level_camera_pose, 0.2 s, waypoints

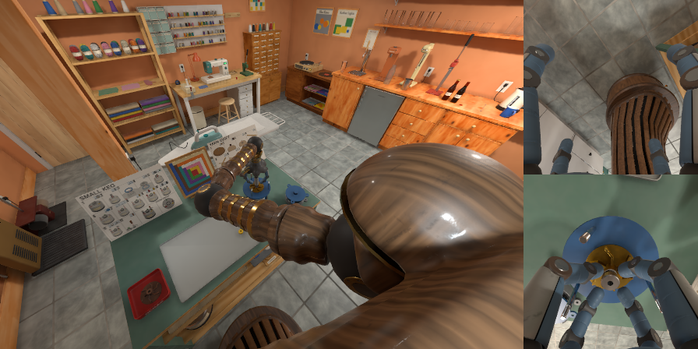R -31 812 724, 0 100 0, -5 0 100, 36, tips 0 -28 178, 29 0 179, 0 28 178, -28 0 179. L -464 925 -399, 0 100 0, -76 0 65, 195, tips 0 110 179, 110 0 179, 0 -110 179, -110 0 179. Base. Head -36 46. Camera 1792, 0 72 70, 100 0 0
R492703431500600500495500600036t500500500i500500500m500500500r500500500 L384731150500600500424500565195t500500500i500500500m500500500r500500500 B500500500 E500500

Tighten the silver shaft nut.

R492703431500600500455500589036 L384731150500600500425500566195
